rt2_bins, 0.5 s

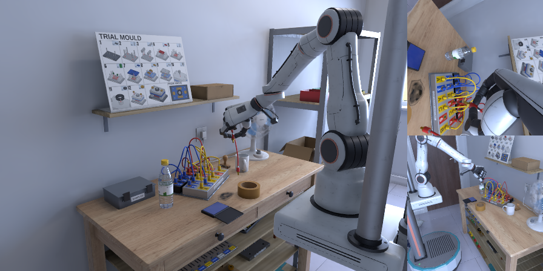R 619 -185 283, 48 -35 -81, 59 80 0, 1, tips 28 50 154, 26 79 157, 9 65 88, -15 62 78, -32 60 71. Base. Camera -204 905 641, 66 -71 -25, -74 -68 0

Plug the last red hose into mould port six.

0 128 128 128 128 128 128 255 128 128 128 128 128 128 128 128 128 128 128 128 128 128 128 128 128 128
